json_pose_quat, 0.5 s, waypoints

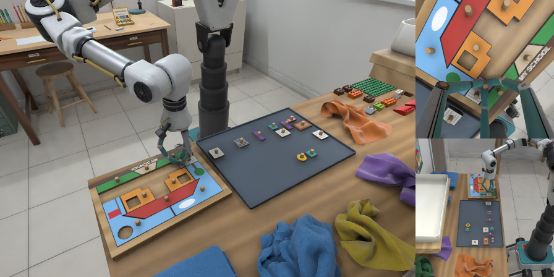R 403 -380 752, -2 -1 -100, -99 -13 2, 6, tips 0 -9 198, 9 5 199, -8 5 199. Base. Camera 912 -582 1288, -66 39 -64, 52 86 -1
{"arm": {"position": [0.403, -0.380, 0.752], "rotation": [0.010, 0.751, -0.660, -0.006], "gripper": 0.006, "thumb": [0.000, -0.009, 0.198], "index": [0.009, 0.005, 0.199], "middle": [-0.008, 0.005, 0.199]}, "base": [0.000, 0.000, 0.000]}

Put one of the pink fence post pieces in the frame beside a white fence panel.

{"arm": {"position": [0.402, -0.380, 0.761], "gripper": 0.011, "thumb": [0.000, -0.012, 0.198], "index": [0.010, 0.006, 0.199], "middle": [-0.011, 0.006, 0.199]}}
